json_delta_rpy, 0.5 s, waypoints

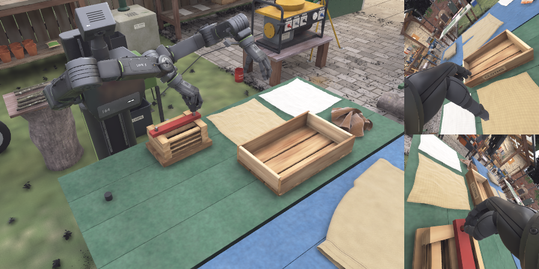R 382 209 161, 8 -2 -100, 71 71 5, 11, tips 12 28 103, 19 47 104, 3 57 105, -9 36 47, -18 35 42. L 477 455 251, 0 -1 -100, -98 -21 0, 81, tips 13 10 103, 18 -89 104, 3 -90 105, -11 -90 102, -24 -88 86. Base. Camera 1329 -386 858, -67 44 -60, 59 80 -6

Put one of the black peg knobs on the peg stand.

{"right": {"position": {"x": -0.2, "y": 0.2, "z": -5.5}, "grip": 0.00, "thumb": {"thumb_x": 1.6, "thumb_y": 29.0, "thumb_z": -14.5}, "index": {"index_x": -2.0, "index_y": -8.0, "index_z": -3.0}, "middle": {"middle_x": 1.1, "middle_y": -26.2, "middle_z": -15.9}, "ring": {"ring_x": -0.3, "ring_y": -0.6, "ring_z": -0.2}, "little": {"little_x": 0.3, "little_y": 0.0, "little_z": -0.1}}, "left": {"position": {"x": 0.0, "y": 0.1, "z": 0.0}}, "base": {"forward": 0.3, "left": 0.1, "turn_left": 0.0}}
